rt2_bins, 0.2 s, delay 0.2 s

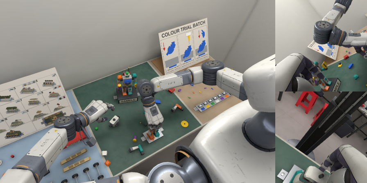R 365 3 114, 0 0 -100, -100 -1 0, 10, tips 15 30 124, 15 64 125, 7 45 63, -10 42 57, -22 42 51. L 463 204 233, 17 -47 -87, -30 81 -50, 22, tips 15 -21 124, 15 -73 126, 6 -44 74, -10 -40 66, -21 -39 59. Base. Camera 40 340 960, 51 -34 -79, -50 -87 5

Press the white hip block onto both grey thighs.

0 128 127 126 128 130 128 255 128 128 128 128 128 128 128 128 128 128 128 128 128 128 128 128 128 128 128 128 128 195 128 128 128 128 128 128 128 128 128 128 128 128 128 128 128 128 128 128
